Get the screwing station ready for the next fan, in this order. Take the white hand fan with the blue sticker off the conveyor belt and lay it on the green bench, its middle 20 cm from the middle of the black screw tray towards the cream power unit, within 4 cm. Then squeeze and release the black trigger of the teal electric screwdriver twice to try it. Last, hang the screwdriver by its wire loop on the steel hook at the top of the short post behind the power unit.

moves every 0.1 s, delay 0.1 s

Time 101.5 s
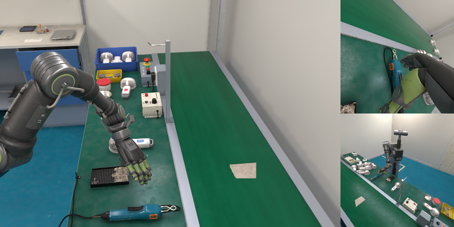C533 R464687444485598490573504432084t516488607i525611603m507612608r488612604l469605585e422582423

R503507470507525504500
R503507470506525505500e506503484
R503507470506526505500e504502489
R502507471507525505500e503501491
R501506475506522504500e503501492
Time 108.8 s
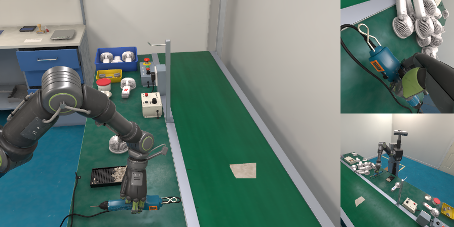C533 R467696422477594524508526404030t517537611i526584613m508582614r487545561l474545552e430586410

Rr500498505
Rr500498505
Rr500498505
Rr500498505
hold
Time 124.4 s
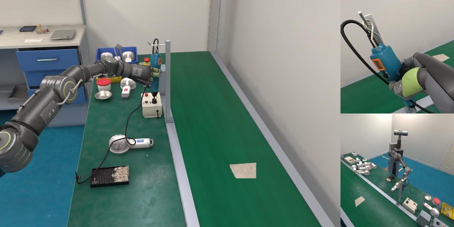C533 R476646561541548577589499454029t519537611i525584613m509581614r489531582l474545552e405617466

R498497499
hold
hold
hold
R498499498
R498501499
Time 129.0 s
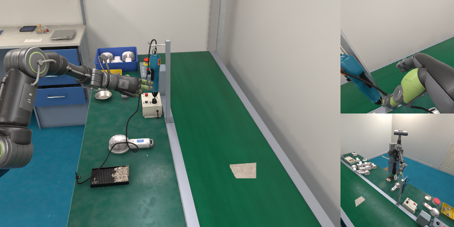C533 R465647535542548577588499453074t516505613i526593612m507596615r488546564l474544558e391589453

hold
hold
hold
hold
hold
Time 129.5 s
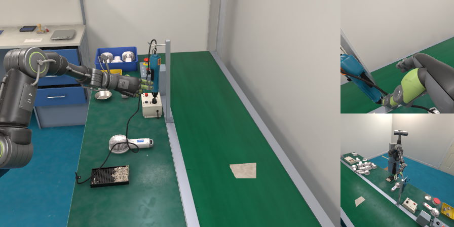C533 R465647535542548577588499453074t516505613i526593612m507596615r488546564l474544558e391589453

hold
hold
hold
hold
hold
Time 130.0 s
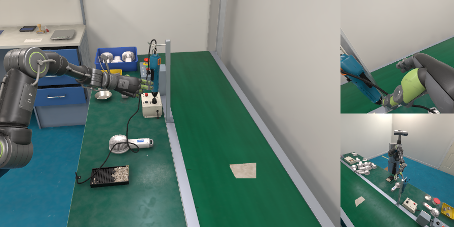C533 R465647535542548577588499453074t516505613i526593612m507596615r488546564l474544558e391589453

done
